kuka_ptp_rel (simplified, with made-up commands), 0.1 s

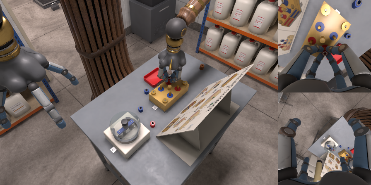R joints 107 106 -84 117 107 -88 -73, 412 -628 372, 0 0 -100, 10 99 0, 195, tips 0 -110 179, 109 0 179, 0 109 179, -109 0 179. L joints 11 95 -114 108 -92 65 -11, 527 -97 102, -1 -1 -100, -29 -96 1, 18, tips 0 19 178, 18 -1 178, -1 -18 178, -20 1 178. Torso joints 404. Base. Camera 868 -687 816, -43 46 -78, 76 65 -5

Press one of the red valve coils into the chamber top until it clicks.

L: PTP_REL {A1 -0.10, A2 -0.20, A3 -0.20, A4 -0.08, A5 -0.24, A6 -0.14, A7 0.10}
L: GRIP(2.9)
